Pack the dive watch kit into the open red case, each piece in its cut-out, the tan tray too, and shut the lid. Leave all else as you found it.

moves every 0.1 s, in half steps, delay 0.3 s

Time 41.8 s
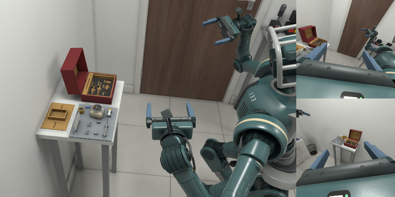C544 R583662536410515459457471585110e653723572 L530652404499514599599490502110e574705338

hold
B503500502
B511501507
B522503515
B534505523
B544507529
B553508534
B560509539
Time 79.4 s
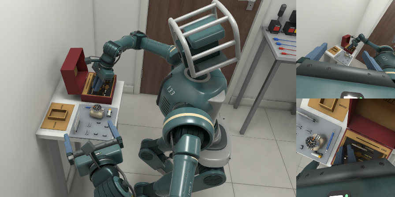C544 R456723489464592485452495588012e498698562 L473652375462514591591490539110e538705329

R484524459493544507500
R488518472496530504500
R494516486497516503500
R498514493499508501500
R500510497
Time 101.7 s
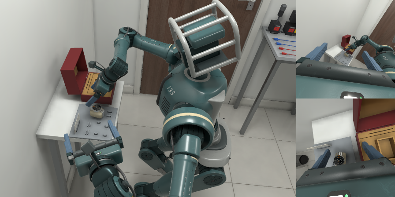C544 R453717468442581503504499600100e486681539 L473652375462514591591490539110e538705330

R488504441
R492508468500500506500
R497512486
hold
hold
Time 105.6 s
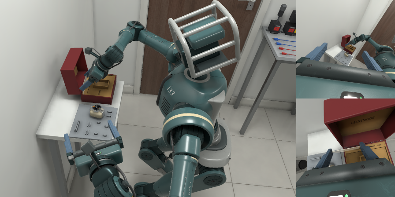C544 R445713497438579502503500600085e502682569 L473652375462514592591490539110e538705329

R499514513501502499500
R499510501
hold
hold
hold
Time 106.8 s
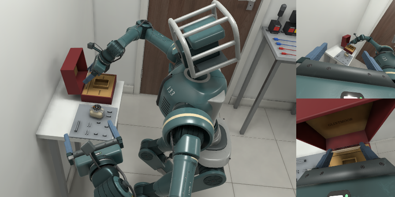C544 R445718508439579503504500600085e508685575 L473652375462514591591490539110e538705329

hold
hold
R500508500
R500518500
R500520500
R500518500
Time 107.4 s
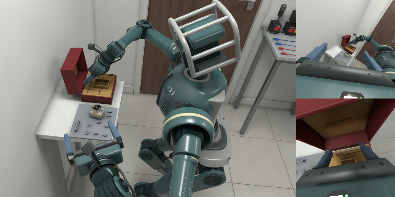C544 R445719508439579503504500600085e508685576 L473652375462514591591490539110e538705330

R500512500
R500508500500500500508
hold
hold
hold
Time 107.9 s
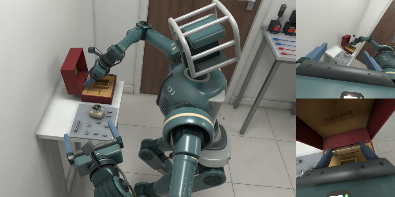C544 R445723508439579503504500600090e508687576 L473652375462514591591490539110e538705330

hold
hold
R508486500
R518472498
R531468491500502497500
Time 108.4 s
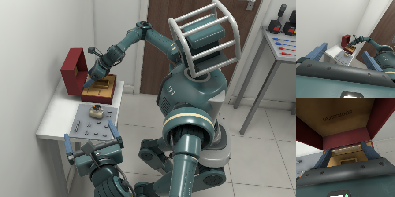C544 R445723508439579503504500600093e508687576 L473652375462514591591490539110e538705330

R542474482498504493467
R562484465497506489500
R575492448497510483500e465476464
R567502428498512479500
R545504410498514479500
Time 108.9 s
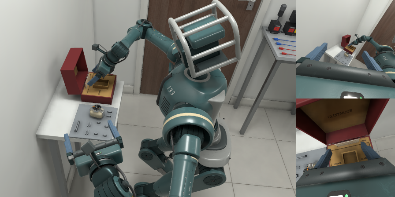C544 R452717506441581503506500600087e508684575 L473652375462514591591490539110e538705330

R525506399498512479500e433476399
R514504396497512480500e446462398
R509506398497512480500e459456399
R508508402497512483500e469462403
R506508425498508487500
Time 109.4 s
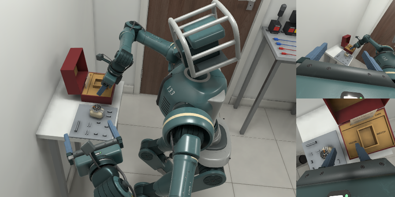C544 R465717481459591507518500598060e492677552 L473652375462514591591490540110e538705330

R505508449497506492500
R502510474497502494500
R500510489
R499508496500500500500
hold
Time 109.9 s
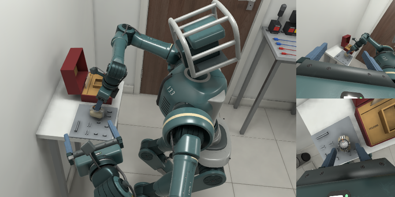C544 R467720464469595508525500597060e486672535 L473652375462514591591490539110e538705330

hold
hold
hold
R492514503500500500495
R485528505
R485534505500500500496
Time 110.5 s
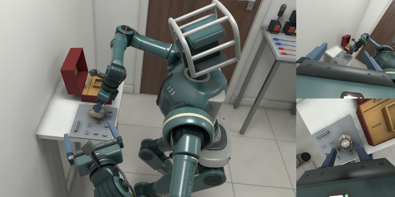C544 R466721464469595508525500597060e486673535 L473652375462514591591490539110e538705330

R486534503
R490530502
R494524500
R499516501
R499510501
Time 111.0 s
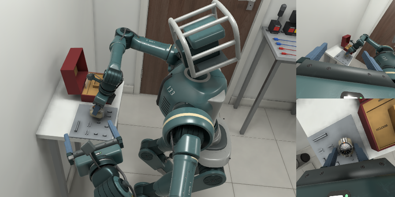C544 R463729464469595508525500597052e485677535 L473652375462514591591490539110e538705330

R500506500
hold
hold
R500500500500500500495
hold
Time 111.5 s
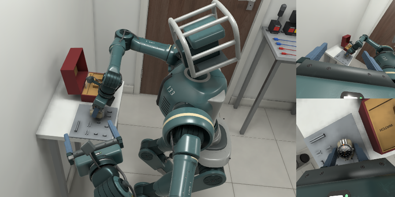C544 R463731465469595508525500597052e485679536 L473652375462514591591490539110e538705330

R500500500500500500495
hold
R500500500500500500495
hold
R500500500500500500495
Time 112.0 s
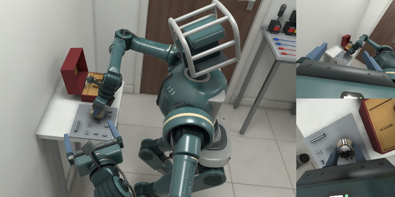C544 R463731465469595508525500597044e485679535 L473652375462514591591490539110e538705330

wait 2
R499480507500498500504
R499458518500496500500
R499432533500492500500
R499420550500488500500
R498428571500488500500
R499450588500488500500
R498474598500488500500
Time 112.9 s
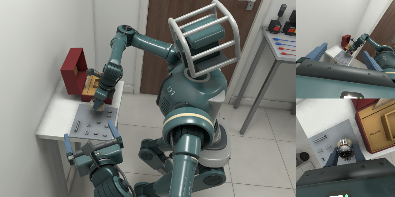C544 R462719471469595506520500598044e488673542 L473652374462514591591490539110e538705330

R496492602500486500500
R498502603501488499500
R498506598501490499500
R499510574500492500500
R499514547500494500500
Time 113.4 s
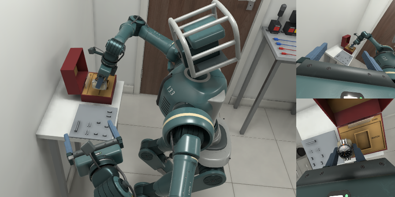C544 R462713493468595503509500600044e497673561 L473652374462514592591490539110e538705330

R498516523
R499514507
hold
hold
R500498500
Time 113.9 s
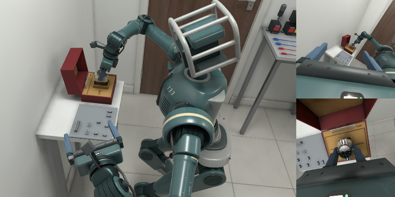C544 R461716508469595501504500600044e508678575 L473652375462514591591490539110e538705330

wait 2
R501504499
R501508499500500503500
R501514499
R500518500e503502503
R500520500
R500518500
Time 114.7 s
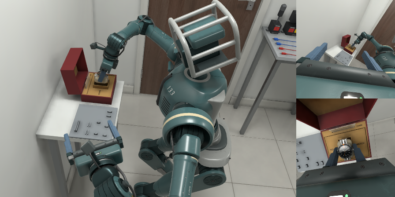C544 R462717507468595501504500600044e508679575 L473652375462514591591490539110e538705330

R500514500
R500510500
R501506501
R501502501
hold
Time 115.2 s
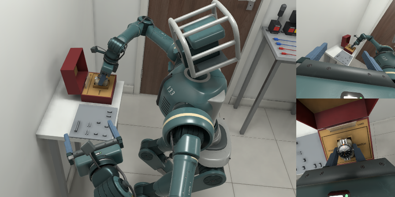C544 R462722507468595501504500600044e509680576 L473652375462514591591490539110e538705329

hold
R500502500501500499510
R500502500500500500507
R500500500500500500500
hold
hold
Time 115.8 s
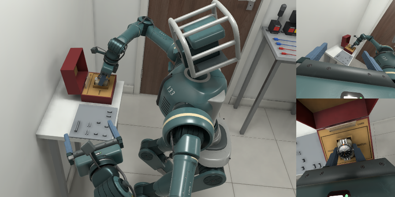C544 R462723507468595502504499600049e509680576 L473652375462514591591490539110e538705329

hold
R500482500
R500462500500498500525
R497448500503490500500
R494446500507478498500
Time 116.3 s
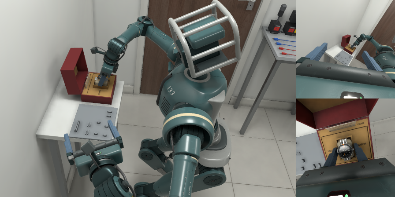C544 R462722508468595501504500600051e509680576 L473652375462514591591490539110e538705329

R489446500513466498500
R484448499516456501500
R483448500517450500500
R483450500517448500500
R477452500517448500500
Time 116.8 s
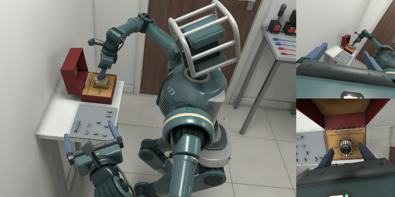C544 R460708508468595501481492598076e508674573 L473652374462514591591490539110e538705329

R475458500518448501500e493474485
R472462501518448501500
R468466502517448500500
R462474502518448498500
R456480502520450500500
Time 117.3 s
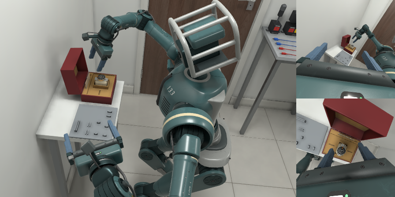C544 R454696508468595501439478576076e506668570 L473652374462514591591490539110e538705330

R451488502518448501500
R446492501517448500500
R442500502517450500500
R442504502516454501500
R451510502513462501500
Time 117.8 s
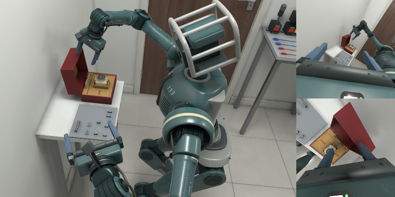C544 R442691508469595502411471536076e501666564 L473652375462514591591490539110e538705330

R462512502510474501500
R475510500507484501500
R484506502503490500500
R493504499
hold
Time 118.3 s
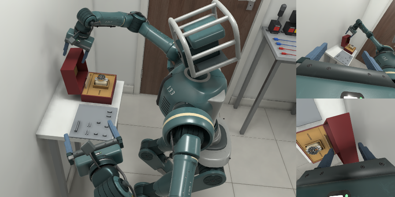C544 R430694509469595502405469505076e497667558 L473652375462514591591490539110e538705330

R500500500
hold
hold
hold
R494518500
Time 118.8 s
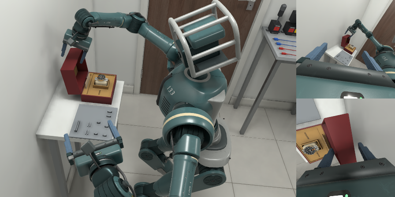C544 R429694509469595502405469503076e497667558 L473652375462514591591490539110e538705330

R490536502501500501500
R496540501
R507530501
R524508501500500503500
R540490499499500504500
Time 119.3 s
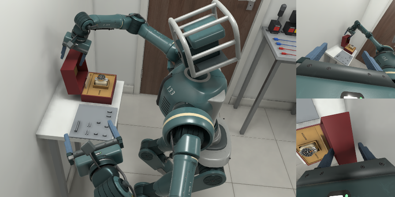C544 R428700509469595502405468503076e497670559 L473652375462514591591490539110e538705330

R555480498500500506500
R565480499500500506500
R572484497500500508500
R576492496500500508518
R575506497500500511500
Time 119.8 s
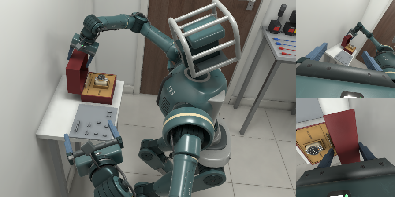C544 R439698509464593502407464503076e501670566 L473652374462514592591490539110e538705330

R569522497500500514528e533506535
R555544498500500517500e530514532
R544558498502500516513
R534564499500500514500
R527560498500500511500
